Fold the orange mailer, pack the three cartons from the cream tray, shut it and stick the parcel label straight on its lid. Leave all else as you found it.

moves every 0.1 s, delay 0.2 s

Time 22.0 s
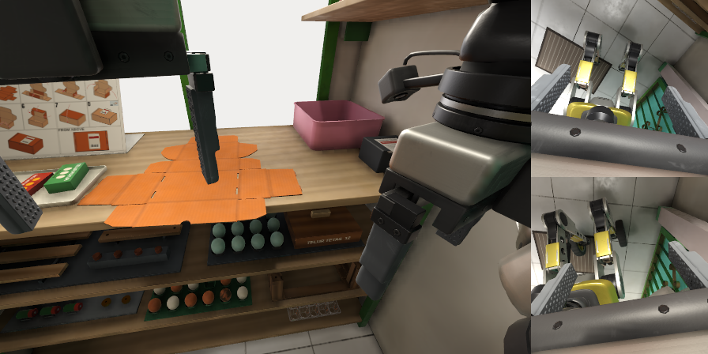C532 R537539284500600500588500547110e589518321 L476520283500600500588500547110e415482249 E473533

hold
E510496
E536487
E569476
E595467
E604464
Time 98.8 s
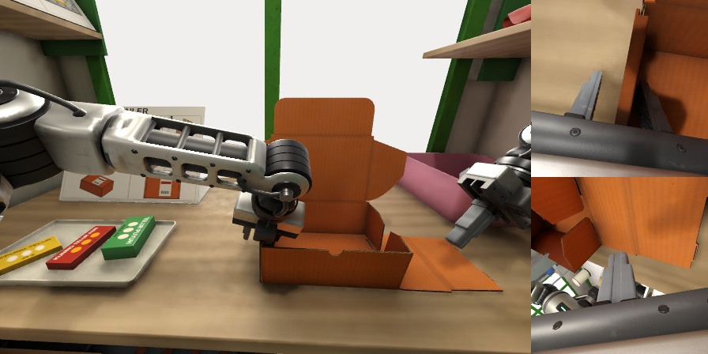C520 R581553325437575479577564498000e620529267 L497563341481585549597524495042e438504302 E506521

hold
hold
hold
hold
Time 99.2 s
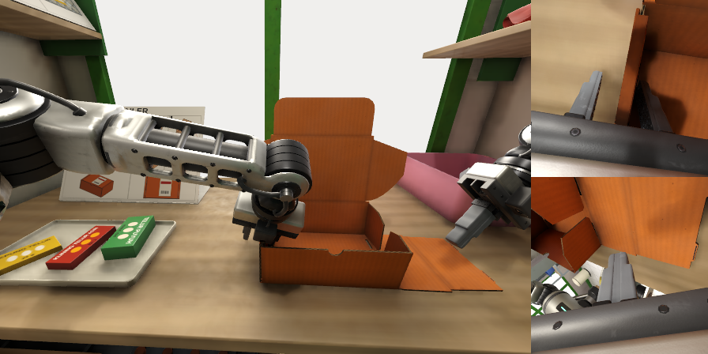C520 R581553325437575479577564498000e620529267 L497563340481585549597524495041e438503302 E506521

hold
R499501502499502500500 L497523504
R497497503497509496500 L500521503503500498500
R494492504495518492500 L503520503502500494495
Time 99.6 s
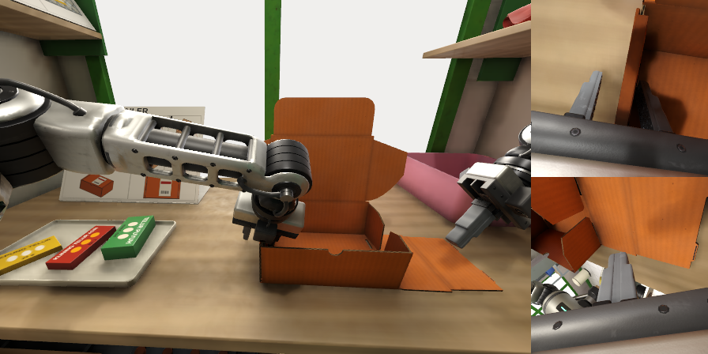C520 R581553325437575480577564498000e620529267 L497563340481585549597524495042e438503302 E506521

R491487504493527488500 L504518502501500492500
R490485504491533486511e504483489 L505517502499499490475
R488485505490534485500 L505515501498499490500
R487487506490534485527 L503514501499499491500
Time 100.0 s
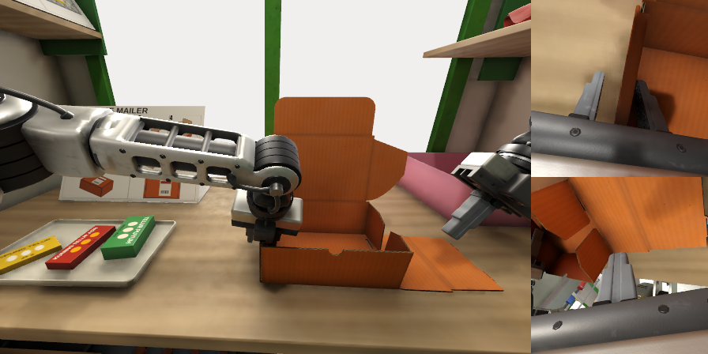C521 R578548326444582493579552468000e622526264 L499564340492589546599512494023e434505302 E506521

R484491506491535485500 L502513502500500495500
R482493506491535485521 L500513502501500499500
R482497507490535485500
R481499507490534485521e479477518
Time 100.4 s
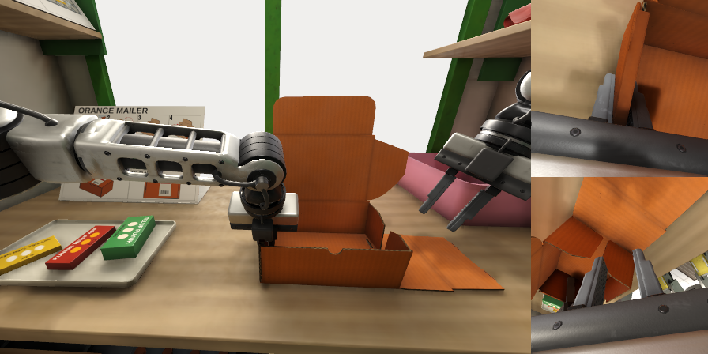C521 R571542327464593505560527425047e621518263 L501564339503591542600499495013e429508302 E506521

R480502507491534485500e475476519
R481503507492533486500
R482505508493526489500
R483507508496517493500
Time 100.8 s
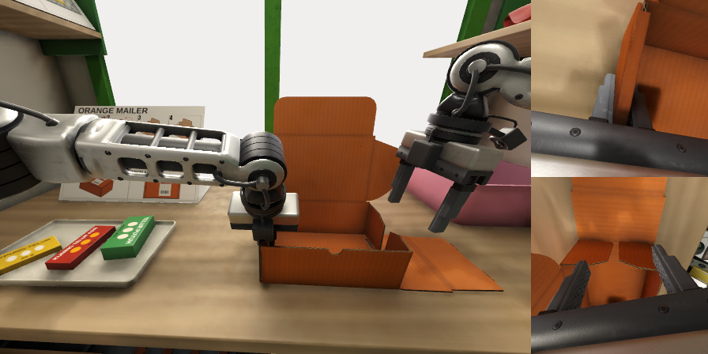C521 R563542330490599504517506402075e611508271 L501564339502591542600499496013e429507302 E506521

R488509507498508497500
R493509505
R497510503500500500500
R499512502
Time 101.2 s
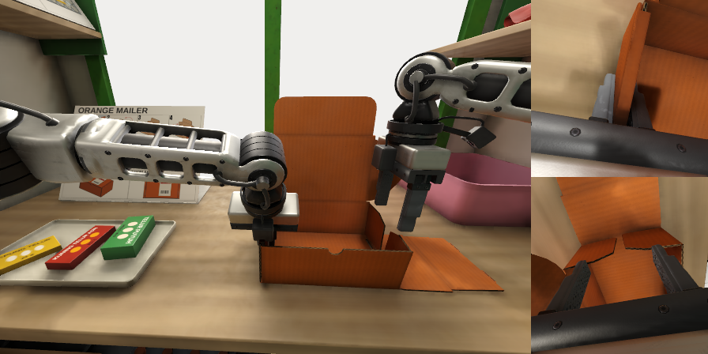C521 R556544332500600500496500400075e602505278 L501564339502591542600499496012e430507302 E506521

R500511501
R500510501500500500494
R500509501
R500511501499500500493
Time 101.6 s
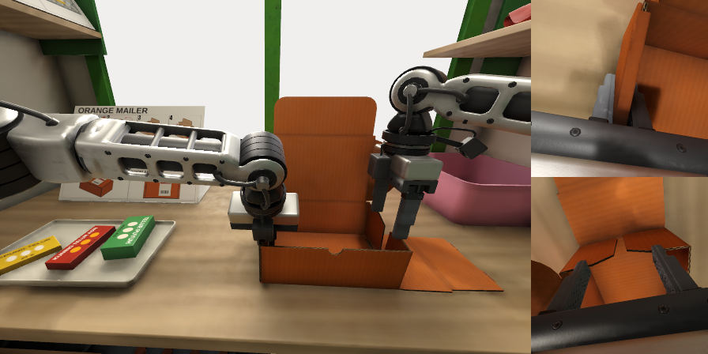C521 R556548333500600500496500400074e602506279 L501564339502591542600499496013e429507302 E506521

R500512501
R501513501499500500496
hold
R501513502
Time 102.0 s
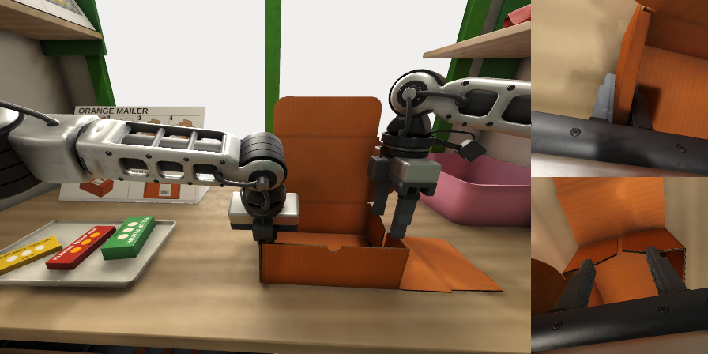C520 R556549333500600500495500400060e602507279 L501564339502591542600499496012e430508302 E506521

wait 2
R504506499
R507499497
R513491493
R518485492500498500500
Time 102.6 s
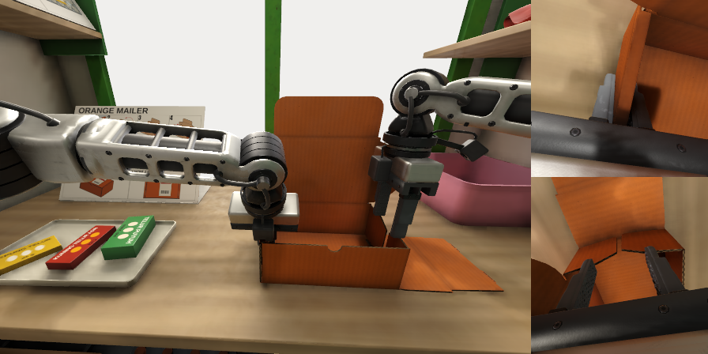C521 R557548332500600500495500400057e603507279 L501564339502591542600499496012e430508302 E506521

R524490493500491501500
R528498495500482501485
R531504496500474500500e517507485
R531507497500469500485e516508485
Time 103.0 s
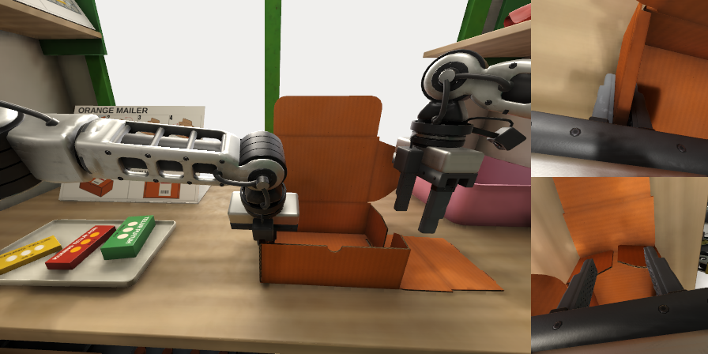C521 R565544328499600500505500400053e607506274 L501564339502591542600499496012e429508302 E506521

R531507498500467500500e515510486
R531508498500467500484e514511487
R531508499501467501500e513511487
R530509499501467501489e512512488
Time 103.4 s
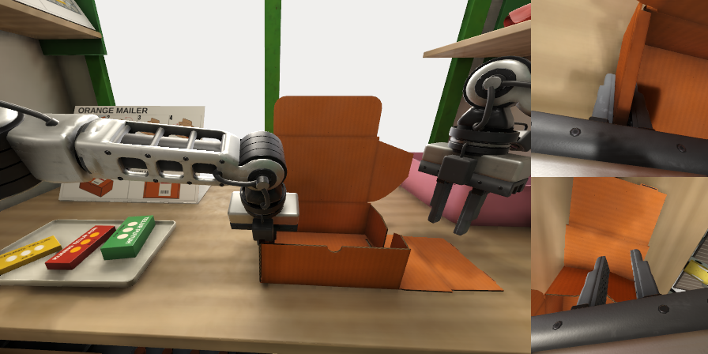C521 R579546327499600500550501413014e615510268 L501564339502591542600499496012e429508302 E506521

R529512502500467500500e509510491
R527514505500467500500
R524518508500467500500
R521521510501468500500
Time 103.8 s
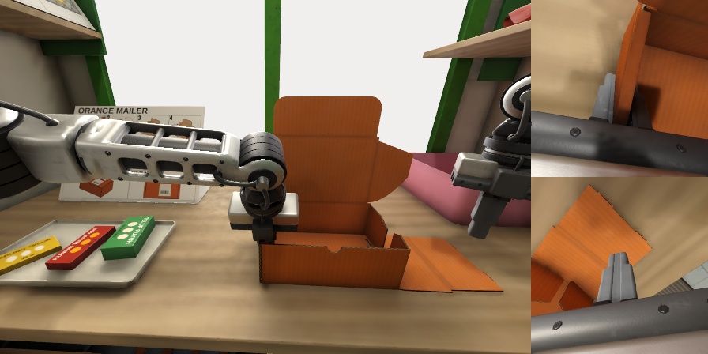C521 R592551327497600500585503448000e620515263 L501564339502591542600499496012e429508302 E506521

R516524511501473500500
R511525509500480500500
R506522505500489500500
R502517502
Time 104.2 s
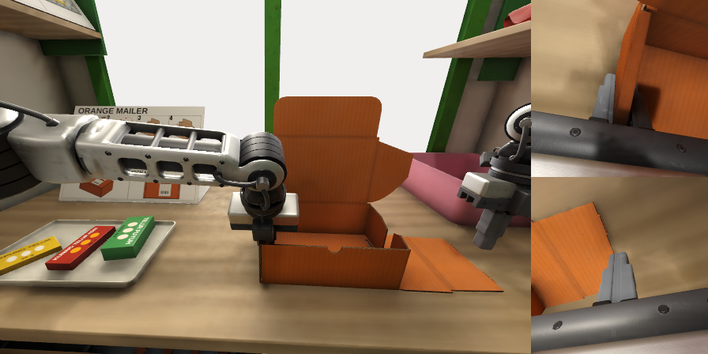C521 R600560331496600500599504489000e621520263 L501564339502591542600499496012e429508302 E506521

R500514501
R500513501
R500508501
hold
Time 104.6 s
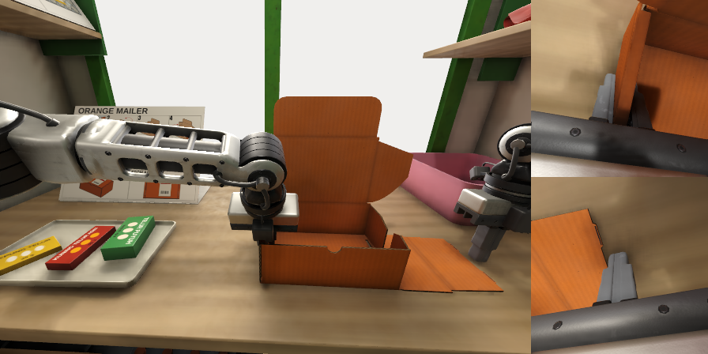C521 R601567331496600500600504495000e622523263 L501564339502591542600499496012e429508302 E506521

hold
R496503502
R493503503
R490503503
R490502502500499501500
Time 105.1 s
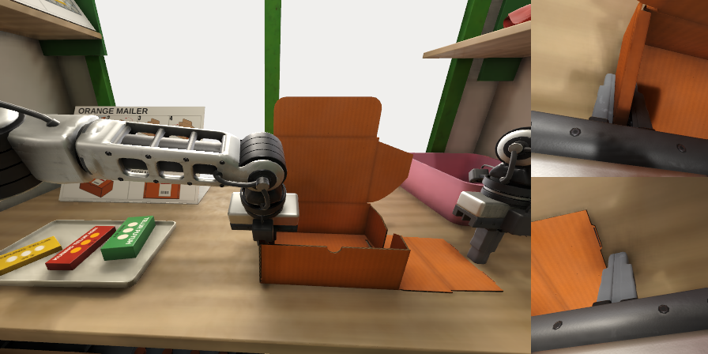C521 R601568332497600500600503495000e622523264 L501564339502591542600499496012e429508302 E506521

R493498502500499503500
R494494502500500506500
R494490502500500510500
R493488502501499513500
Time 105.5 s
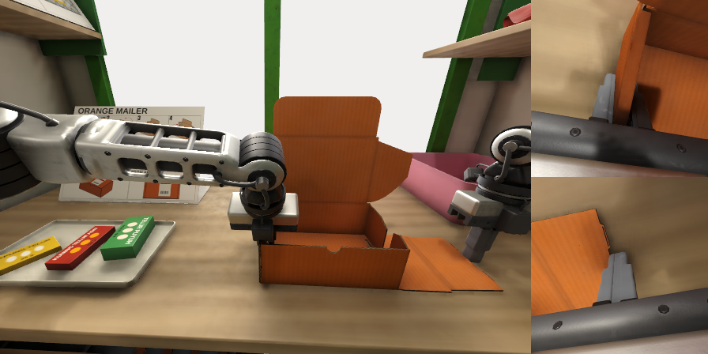C521 R599566332494600500600506495000e621523264 L501564339502591542600500496012e429508302 E506521

R491487502501499516500
R489486502501500519500
R487485502501500520500e502501496
R484485502501499520500e501500498
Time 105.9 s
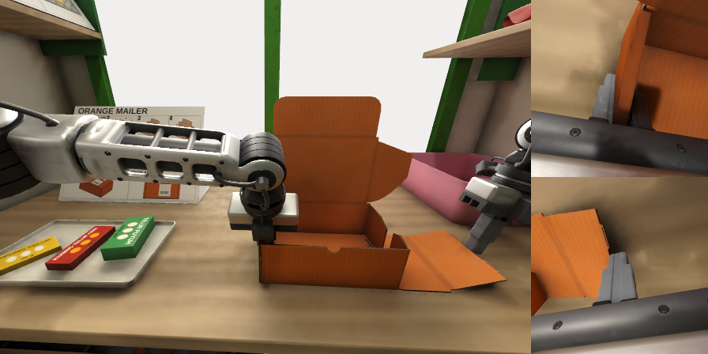C521 R598561332476597501597524495000e622524263 L501564339502591542600499496012e429508302 E506521

R482486502501499519500
R480489502501500519500
R479492502501500519500
R479495502500499519500
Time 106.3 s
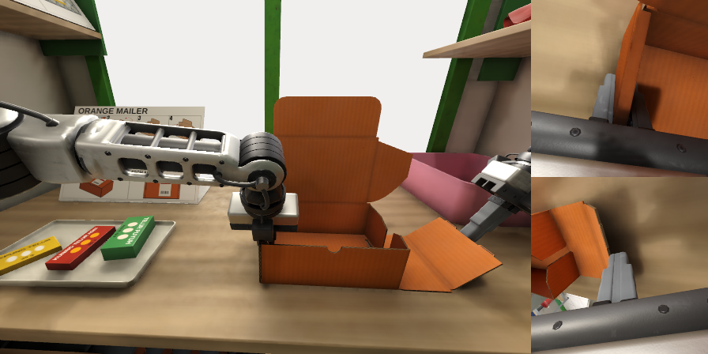C521 R593554332450586503586550496000e623524262 L501564339502591542600499496012e429508302 E506521

R479498502500499518500
R479501502500500516500
R483506502500500511500
R488512502500500506500
